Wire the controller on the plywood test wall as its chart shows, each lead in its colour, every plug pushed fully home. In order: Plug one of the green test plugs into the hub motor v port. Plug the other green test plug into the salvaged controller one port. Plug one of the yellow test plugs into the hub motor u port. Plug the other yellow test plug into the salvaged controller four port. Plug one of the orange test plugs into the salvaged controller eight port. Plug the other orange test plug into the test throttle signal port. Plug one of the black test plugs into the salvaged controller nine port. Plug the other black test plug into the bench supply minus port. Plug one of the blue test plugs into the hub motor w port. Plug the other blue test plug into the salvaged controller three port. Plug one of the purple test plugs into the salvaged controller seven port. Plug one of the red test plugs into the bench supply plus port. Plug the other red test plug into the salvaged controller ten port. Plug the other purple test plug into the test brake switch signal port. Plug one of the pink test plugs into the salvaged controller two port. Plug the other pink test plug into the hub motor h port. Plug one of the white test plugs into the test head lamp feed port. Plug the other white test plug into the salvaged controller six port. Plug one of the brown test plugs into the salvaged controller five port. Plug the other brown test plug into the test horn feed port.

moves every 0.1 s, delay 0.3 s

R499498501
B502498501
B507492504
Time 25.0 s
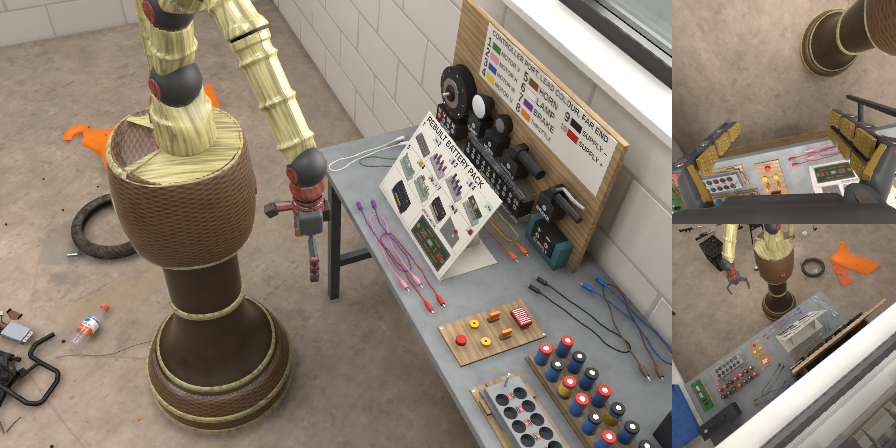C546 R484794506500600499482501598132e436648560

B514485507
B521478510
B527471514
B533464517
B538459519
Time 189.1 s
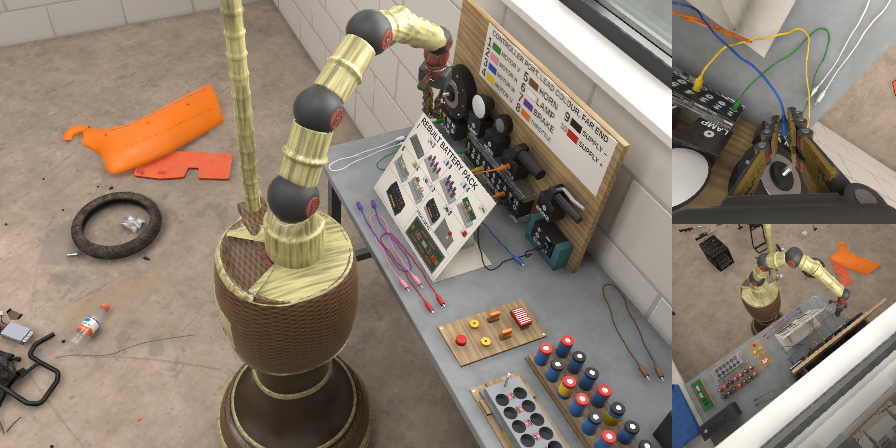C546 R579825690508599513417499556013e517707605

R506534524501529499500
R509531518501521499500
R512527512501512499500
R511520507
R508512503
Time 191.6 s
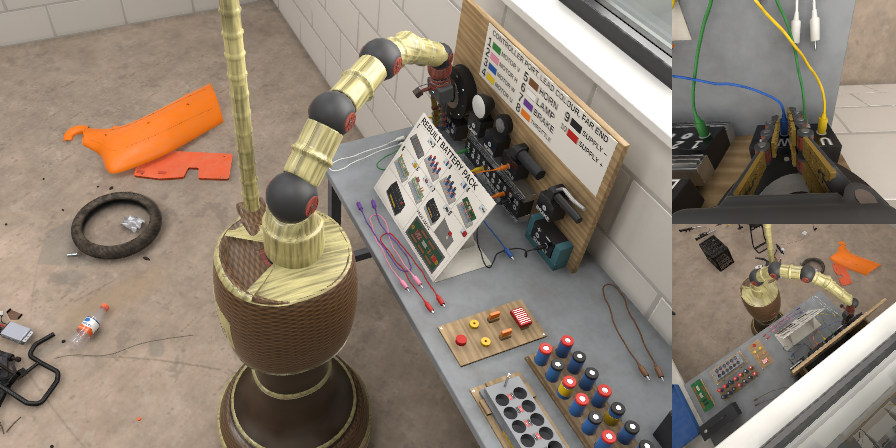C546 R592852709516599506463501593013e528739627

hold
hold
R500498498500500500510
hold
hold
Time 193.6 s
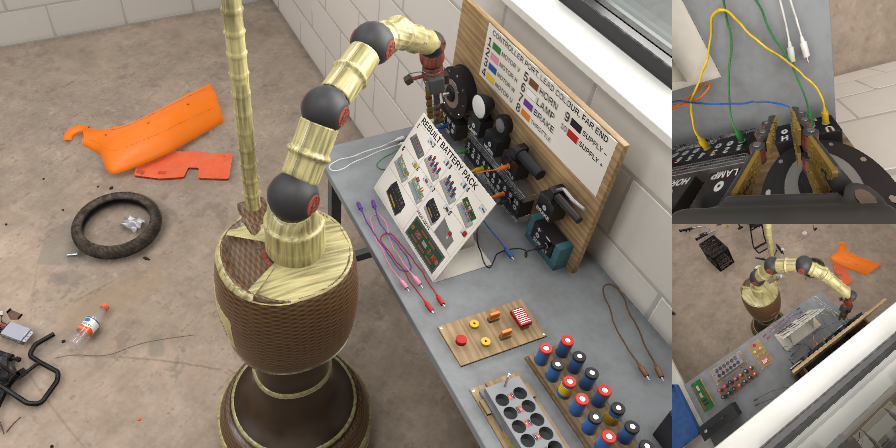C546 R584835698517599502492500600023e520720617

R505475450499512501500
R509480449499512501500
R513486448499512500500
R515491447499512500500
R517495447499512500500
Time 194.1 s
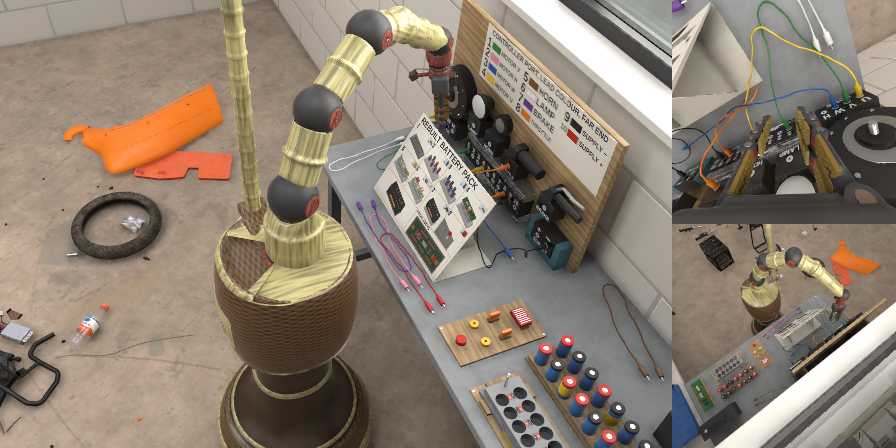C546 R586822673516599498515499599040e517704601

R518497448499511500500
R518498448499511500500
R517498448500511500500
R517498448500511500500
R518498448499511500500
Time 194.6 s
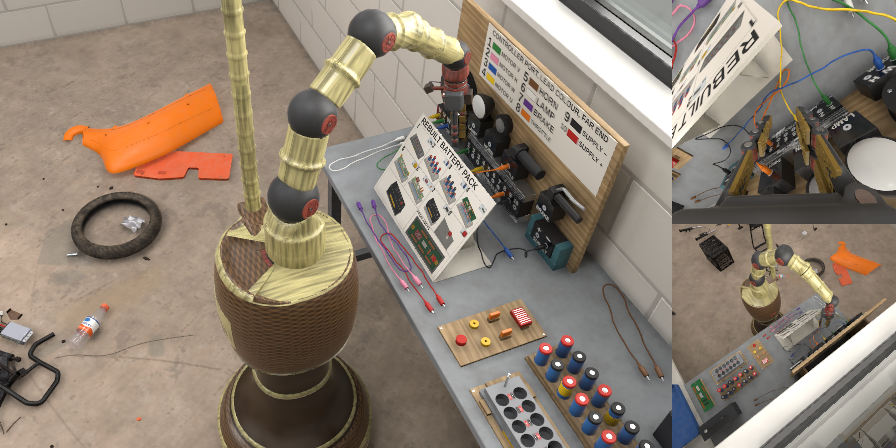C546 R594820649515599495533500595040e518699590

R518498448499512500500
R518499448499512500500
R519502449499511500500
R520505450499511500500
R522510452499512500500
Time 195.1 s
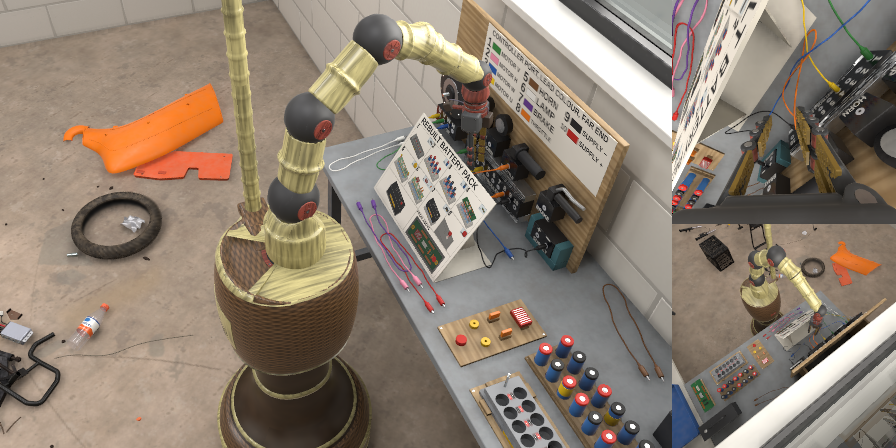C546 R603820622514599492552499586040e520696578

R523514453500512500500
R524520456500512499500
R525524459499511499500
R524528463499512499500
R524531466499514499500
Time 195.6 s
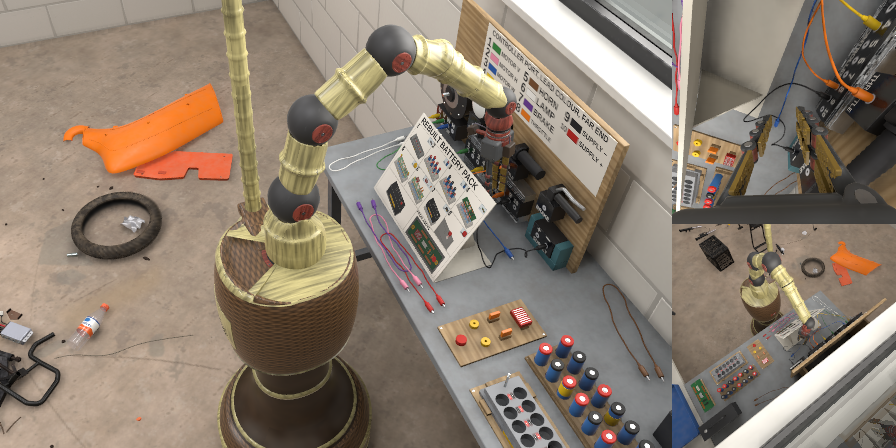C546 R614826597511599490568500573040e527697570

R520532471500518499500
R516530477500521499500
R508521487499519499500
R502512496499513499500
R499503501500506499500
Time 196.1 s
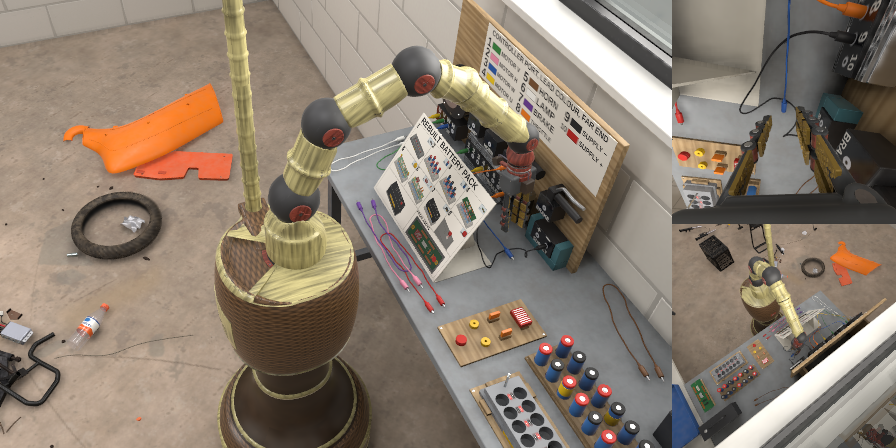C546 R627843578507599487588500548040e543709565

hold
hold
R499499499500500500500
hold
hold
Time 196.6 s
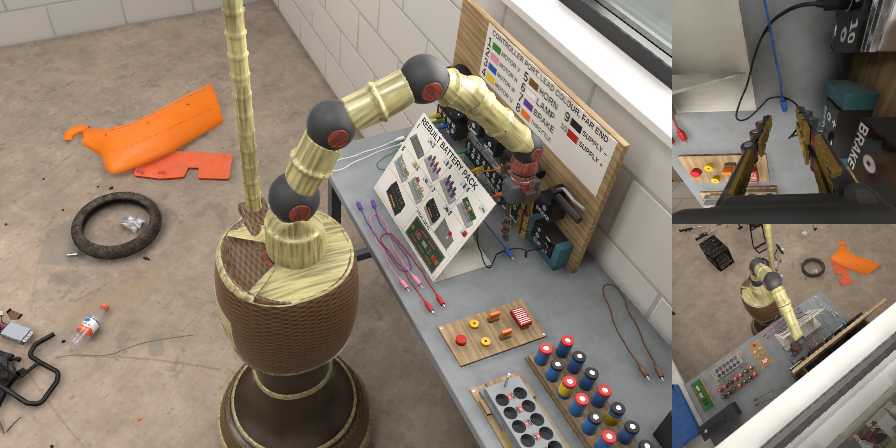C546 R628847577506599486593500537040e546712565

hold
R499499500
hold
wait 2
R499498500500500500481
hold
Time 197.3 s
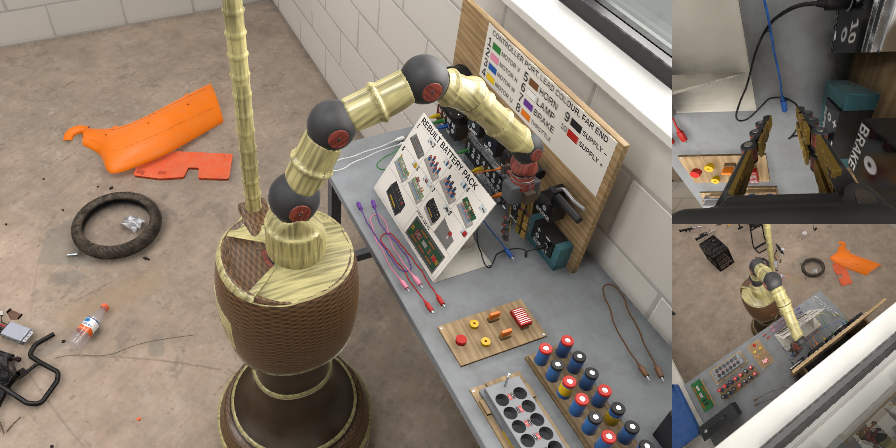C546 R628847577506599486593500537040e546712565

hold
hold
hold
hold
hold
hold
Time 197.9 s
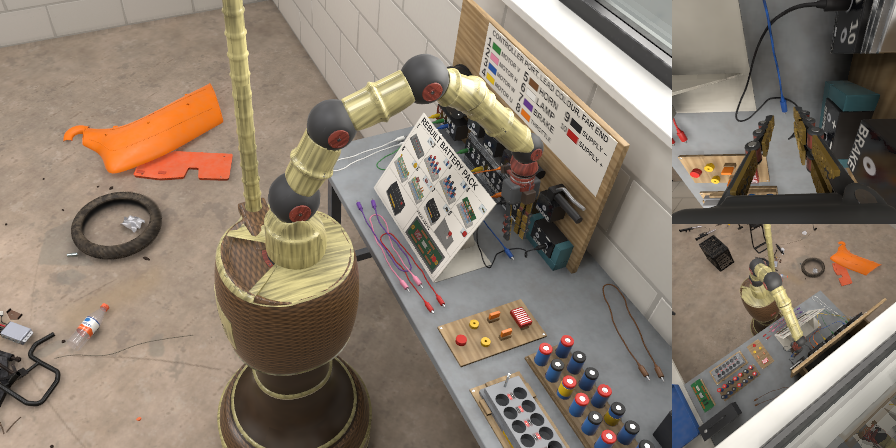C546 R628847577506599485593500537028e546712565

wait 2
R499503499500499500500
R498510500500497500500
R497522501500494500500
R497530501500492500500
R497531501500493500500
R498525500500495499500
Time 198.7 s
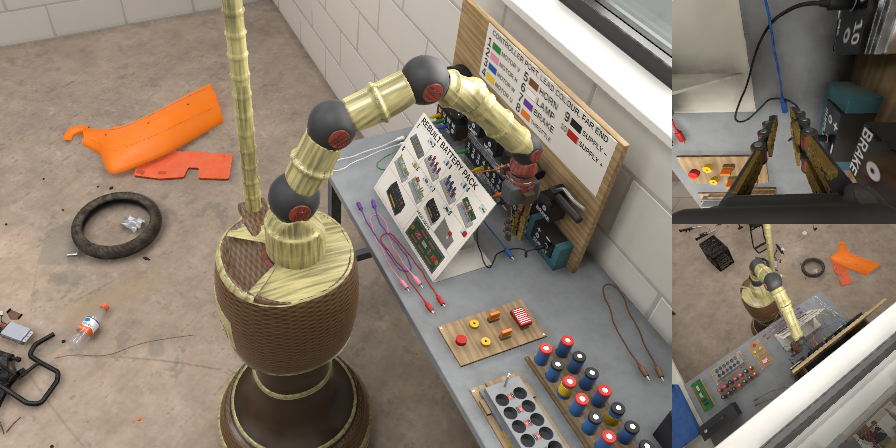C546 R628849577506599485592500539021e547713566

R498518500
R498512499
R499504499
R499500499
hold
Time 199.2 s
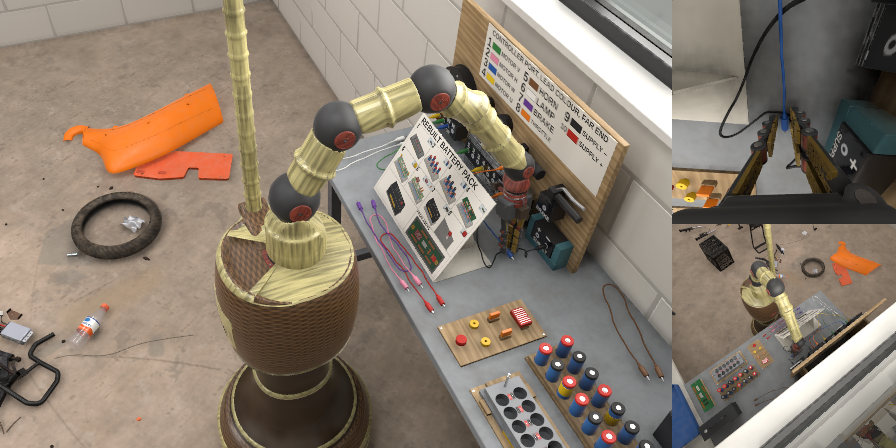C546 R627864578507599486588501548021e551720568

R500499500501500500486
hold
R499499499500500500500
hold
hold
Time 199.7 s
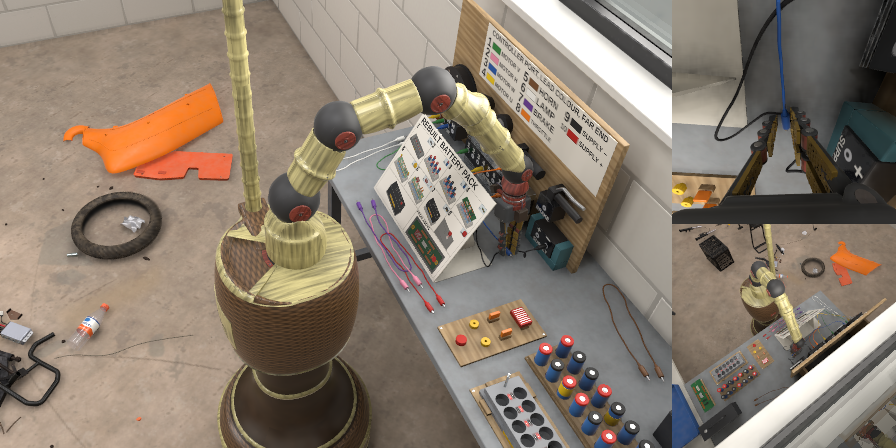C546 R627865578507599486588500548021e552721567

hold
hold
hold
hold
hold
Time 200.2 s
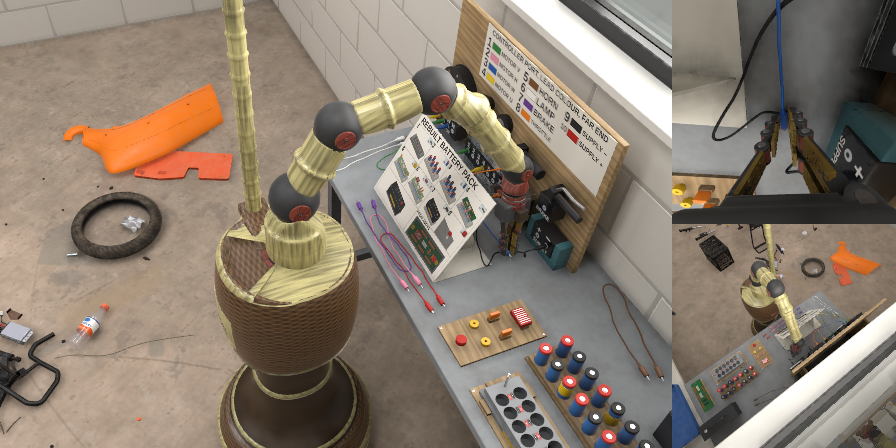C546 R627865578508599486588500548013e552721568

R499492501
R497487504
R494485513
R491490521
R491499524
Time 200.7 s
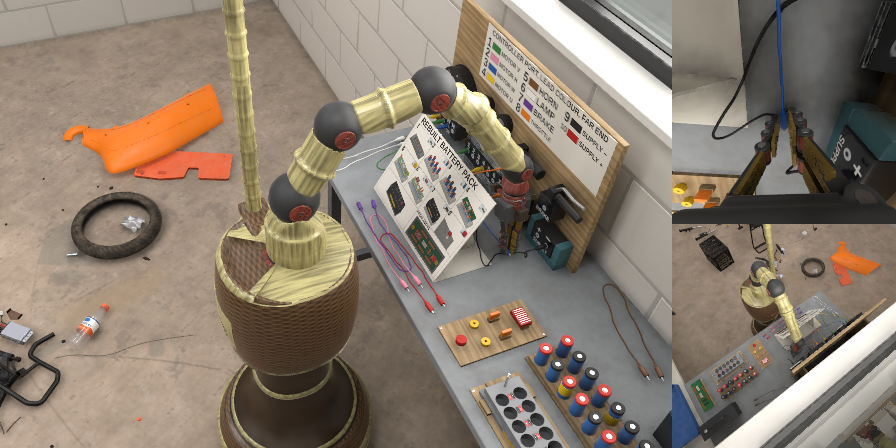C546 R627863579508599486588500548013e551720568

R492507522
R494511513
R497510505
R499505500
R499501499
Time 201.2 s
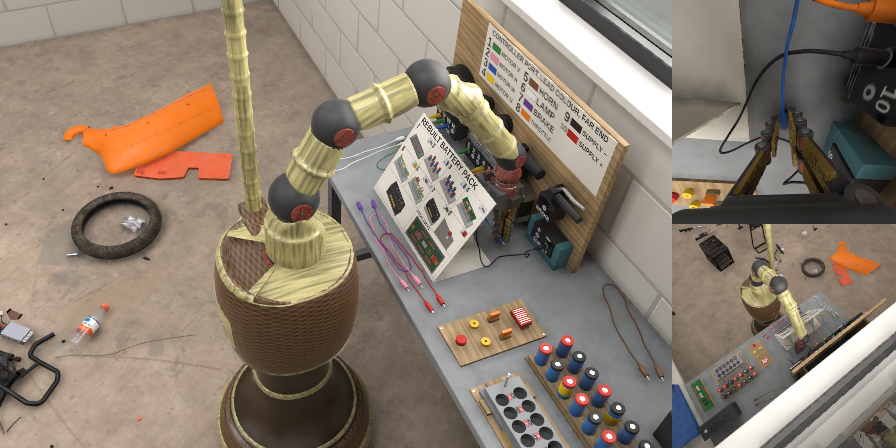C546 R623863589507599486588500548013e549720573

hold
hold
R499500499500500500510
R499500499500500500508
hold
hold
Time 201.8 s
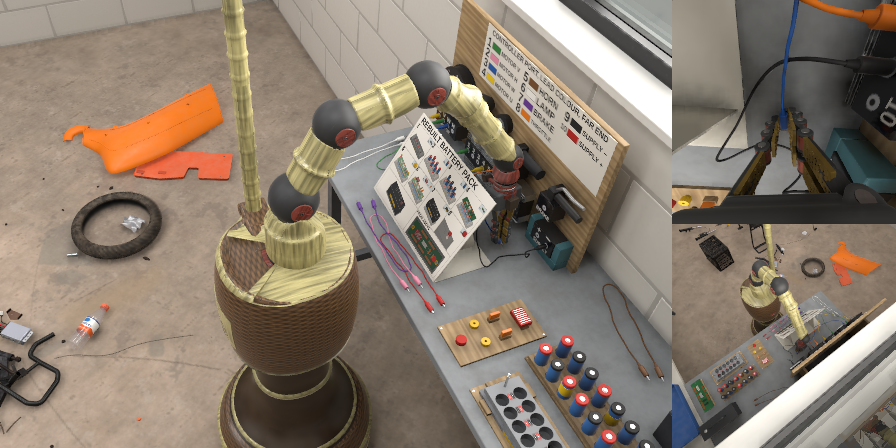C546 R623865590508599486588500548013e550721574

hold
hold
hold
hold
R499499499503500502500
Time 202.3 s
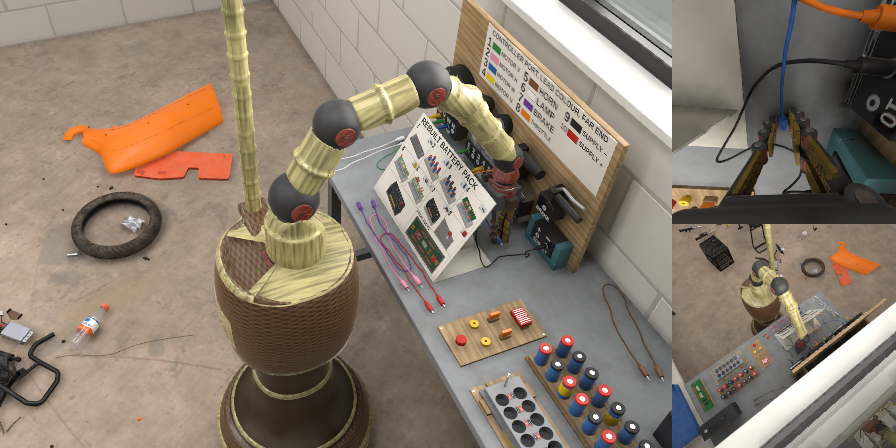C546 R623865590508599486588500548020e550721574

R498498499506500503500
R498497499508500504500
R498495500509500505500
R499494500510500506500
R499495500510500506500
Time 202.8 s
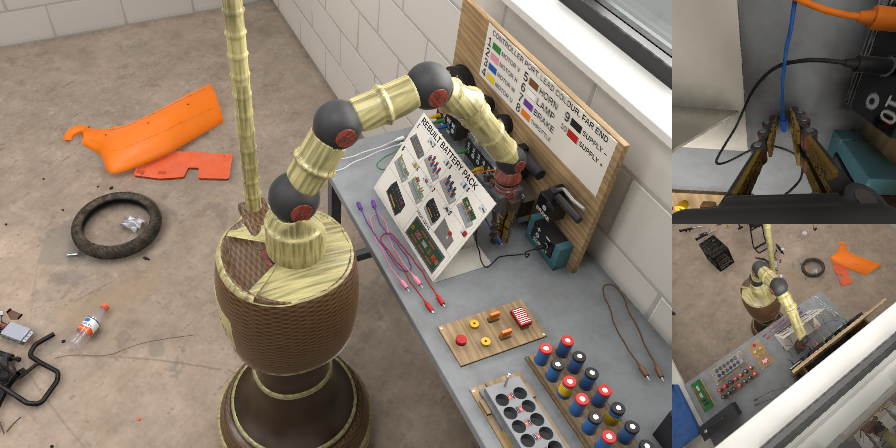C546 R622865590505600491588500548021e550721572

R499496500510500505500
R499495500510500505500
R499495500509500505500
R498496500507500504486
R498499500504500502500
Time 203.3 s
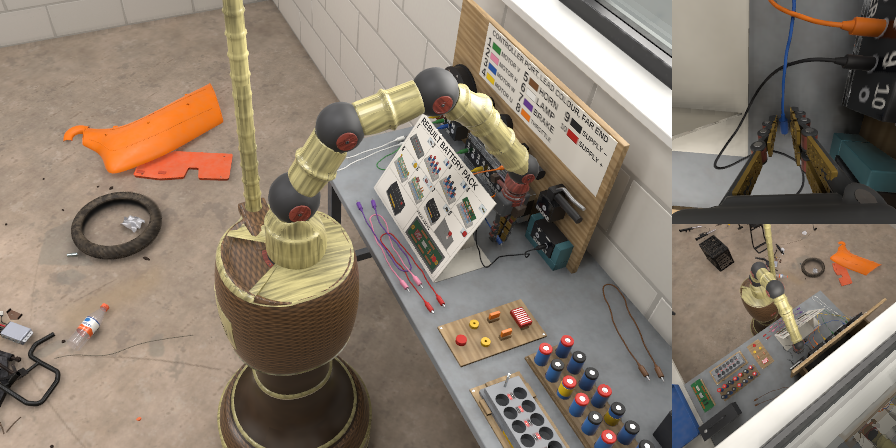C546 R622864590494599510588500548021e553721565

hold
R499500500
hold
hold
hold
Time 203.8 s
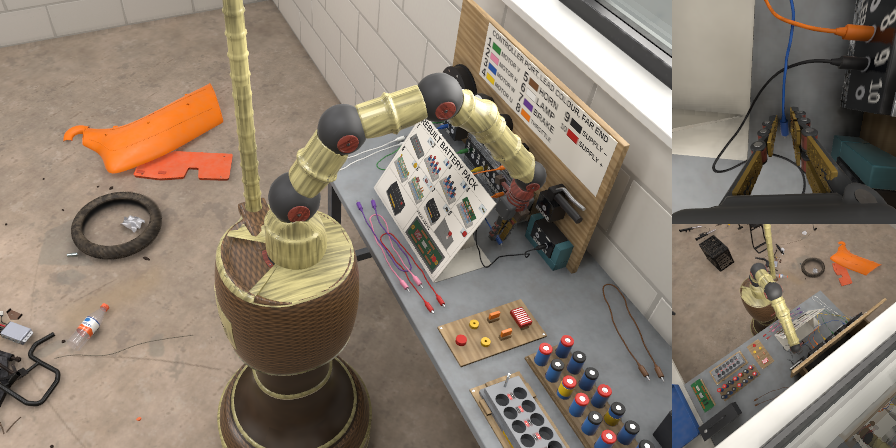C546 R622863591491598517588500548020e555722563

hold
hold
R499492499
R499483499
R500470499500498500500
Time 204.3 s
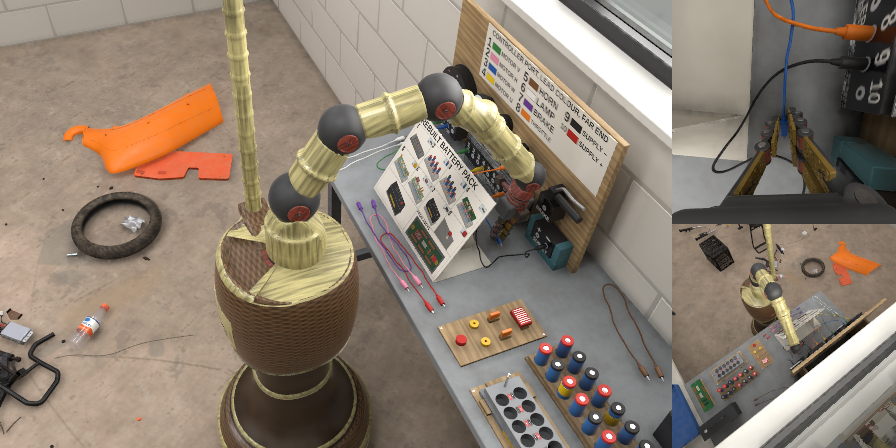C546 R622864591491598517588500548013e555722563

R499459500499495500500
R499451501498491499500
R497447503498487499500
R492448509497483498500
R484453518496481498500
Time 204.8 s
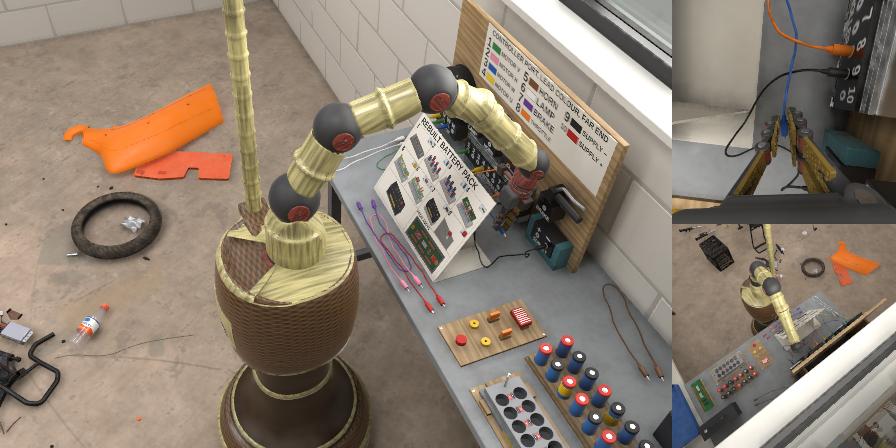C546 R622850591491598515585500552013e551716562

R475463529496480497500
R470472536497479497500
R468481541497479497500
R471486543498479497500
R473490545498480497500
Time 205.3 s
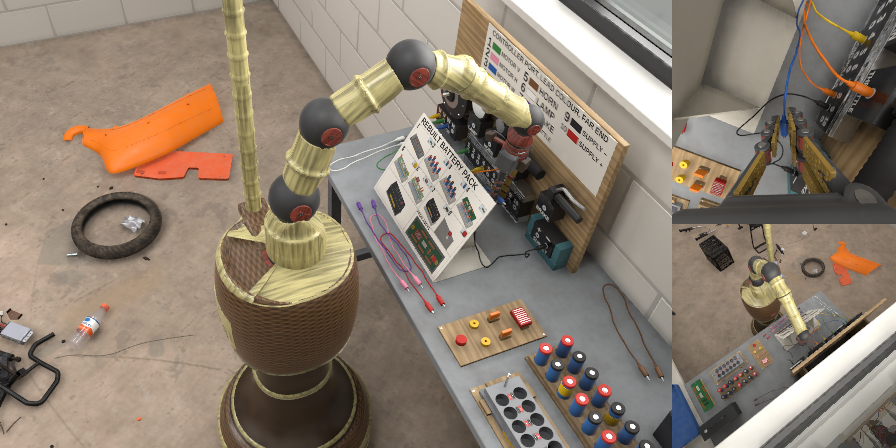C546 R614828600493600507565499576013e537703566

R476493547499480497500
R481496549499480496500
R486501550500479496500
R493505550500479496500
R500510549501479495500
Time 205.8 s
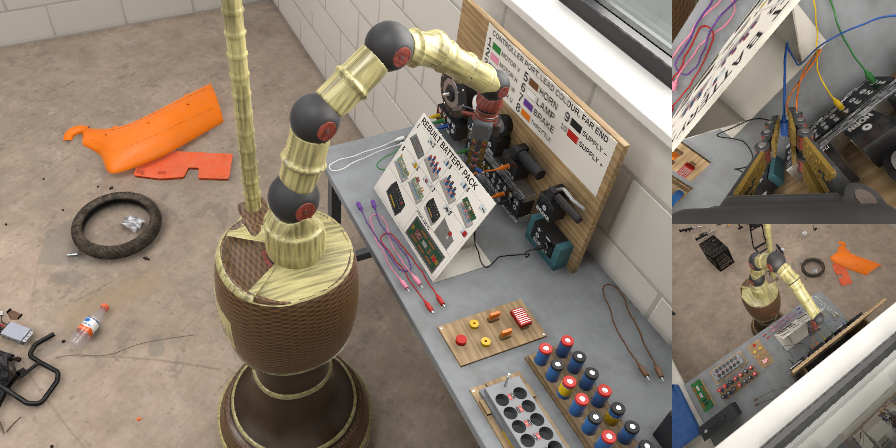C546 R601822624498600500532501595013e526698576

R508515547501479495500
R513521543502479495500
R512531532502477494500
R508540520503476494500
R504542508503481495500
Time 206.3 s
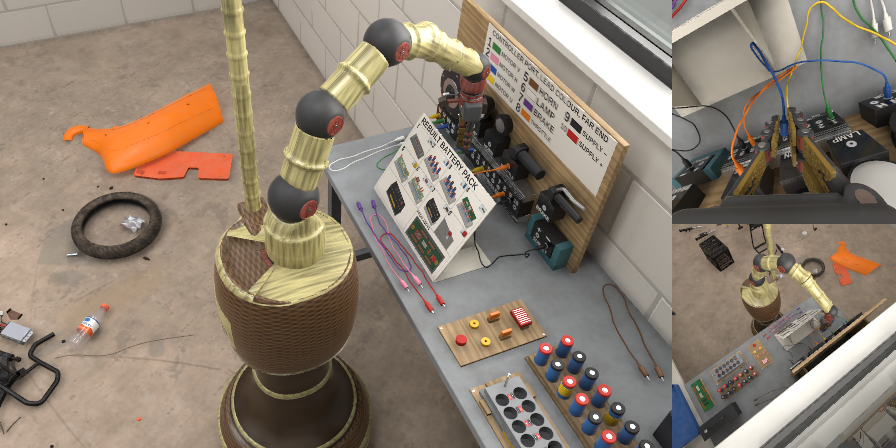C546 R601828651506600499494501600013e527705591

R503538501503487496500
R501529498
R501519498501498499500
R501508498
R500502497
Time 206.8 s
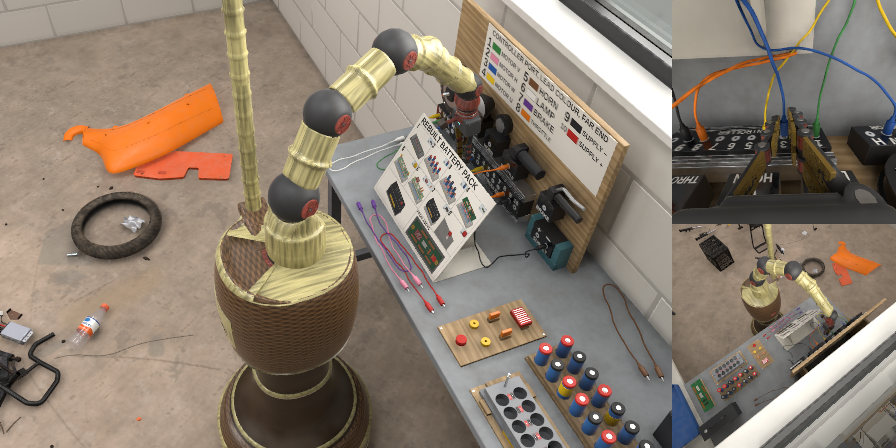C546 R604848659513599505462500593013e532716599

hold
hold
hold
hold
hold
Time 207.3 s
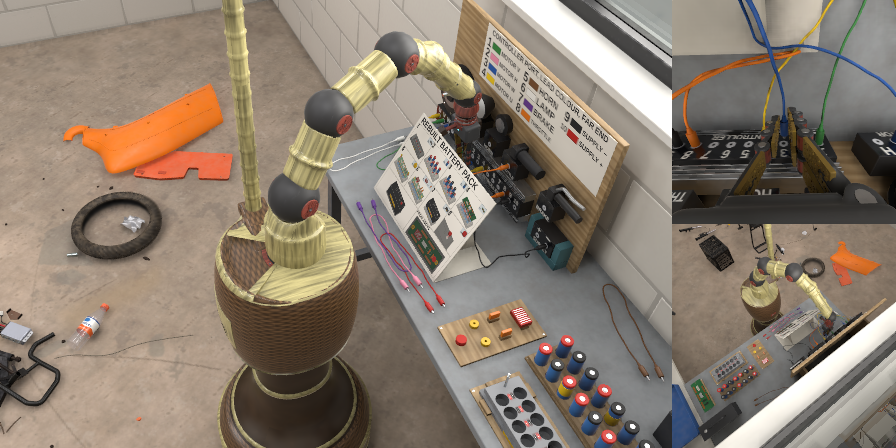C546 R605852659514599506462500592013e534718600

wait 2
R504499499
R508499501
R509499502
R507499502
R507499501
R509498502
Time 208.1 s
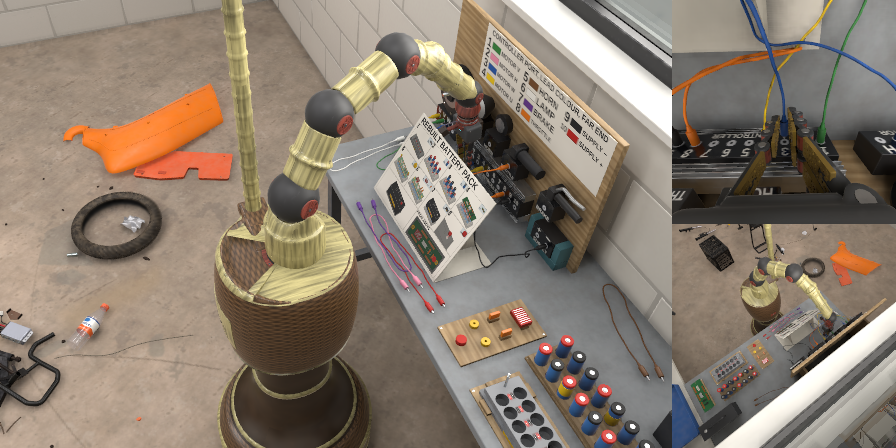C546 R606852659513599506462500592013e535719600

R512497504
R514497505
R512497504
R509497503
R505498501
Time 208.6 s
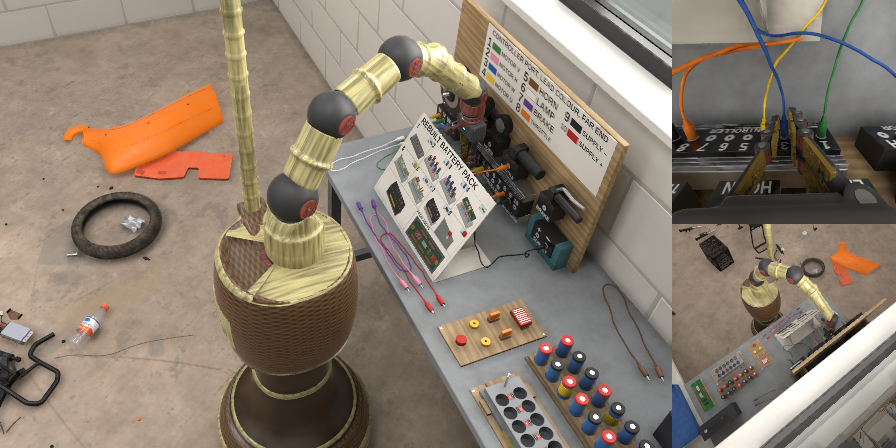C546 R609852661512599505462500592013e537722601

R501498500
R500498499
R500498499
hold
hold
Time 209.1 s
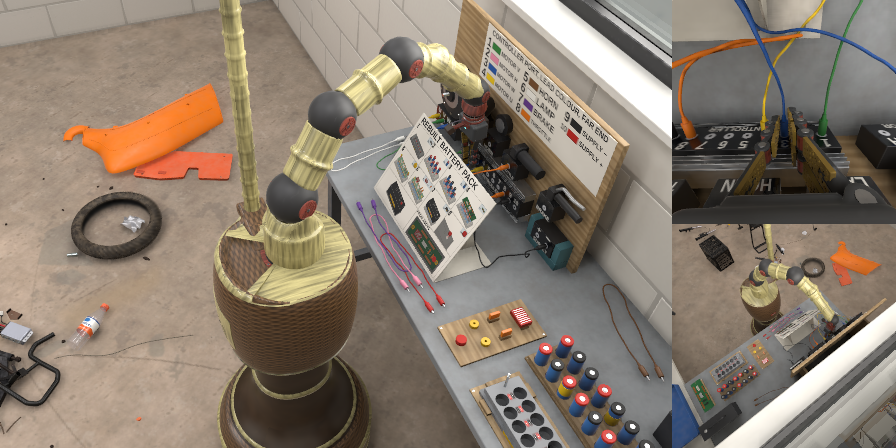C546 R610852661512599505462500592013e538723601

R499497498500500500500
hold
hold
hold
hold
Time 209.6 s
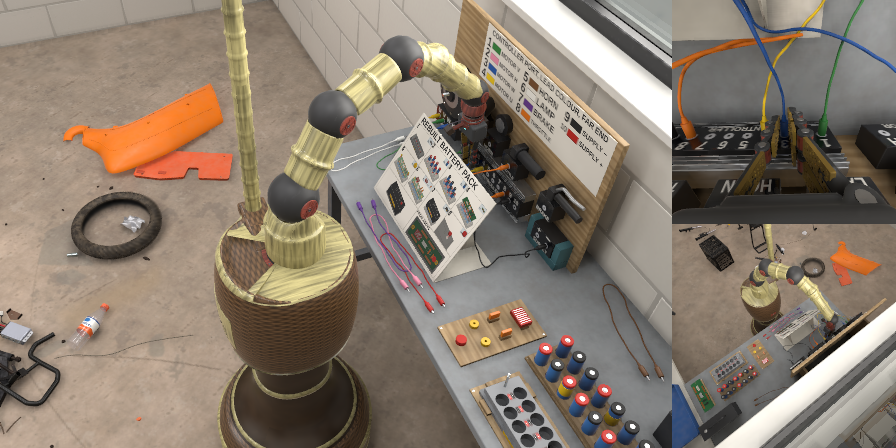C546 R610852661512599505462500592013e537722601

hold
hold
hold
R499497498500500500510
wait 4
R499499500
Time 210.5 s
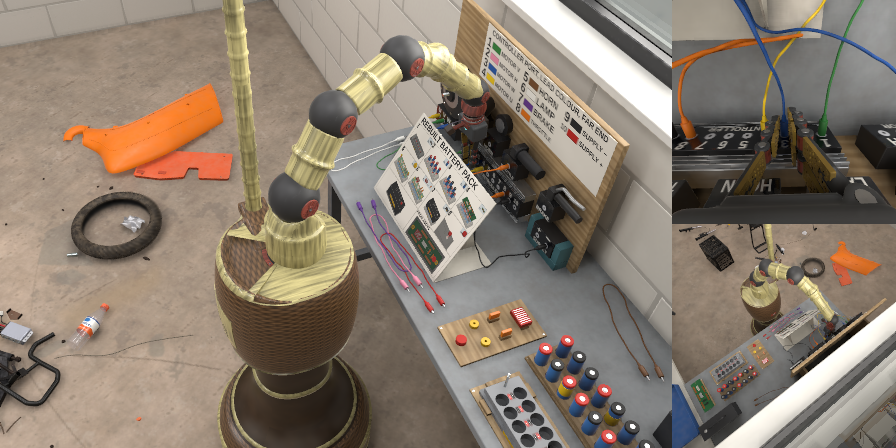C546 R610852661512599506461500592013e537721601

hold
hold
hold
R499498498
hold
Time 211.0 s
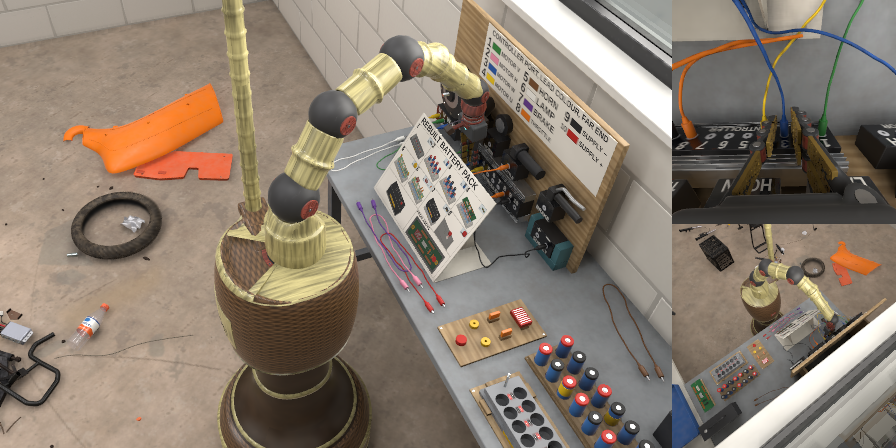C546 R610852661512599505461500592023e537722601

hold
R499498498500501499500
hold
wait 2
R498493498
R495486498501499500500
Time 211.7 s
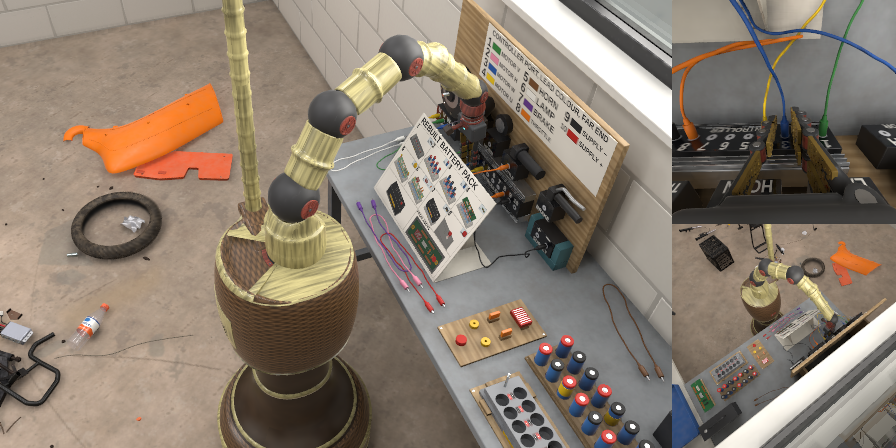C546 R609852660513599505462500593023e536721601

R491473496501497500500
R488462495500494500500
R487455499500488500500
R485455507500482500517
R476467519500481500500
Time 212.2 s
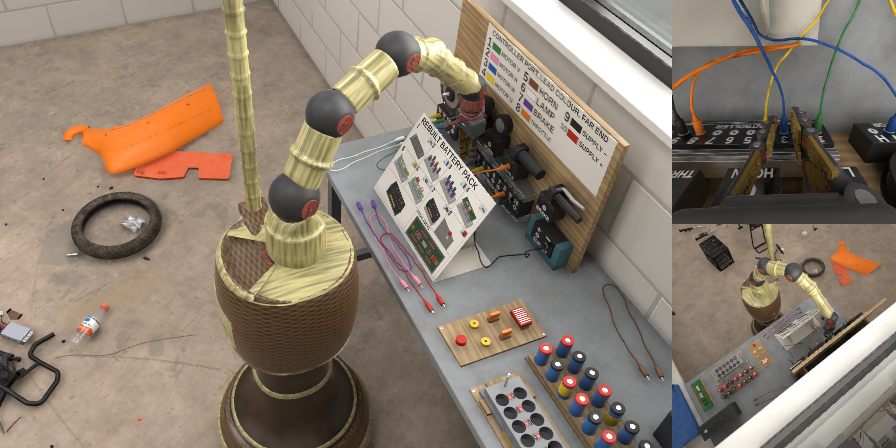C546 R606843659513599506458500591023e532714598

R466481528500483501500
R459492533499485501500
R458495532500487500500
R454497527500488500500
R451497520501488500500
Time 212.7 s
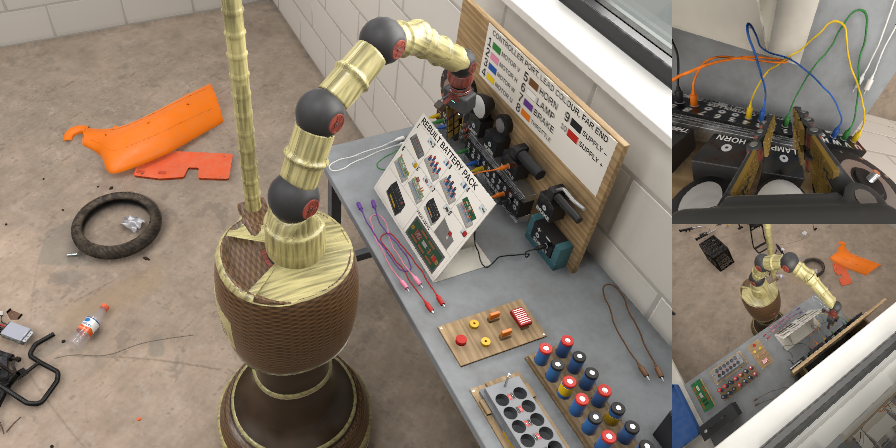C546 R595829669511599510435500576033e524707597

R448497510501487501500
R447498500501487501500
R447498491500488501500
R448498484500488501500
R449499480500489501500
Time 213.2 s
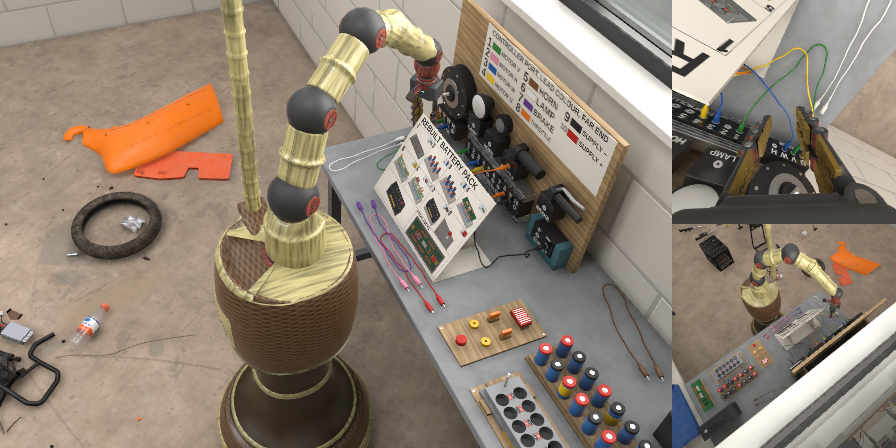C546 R570829680509599512419500559040e513704600

R450498479500489501500
R450498478500489501500
R450498478500488501500
R452499475500488501500
R455498470500488501500
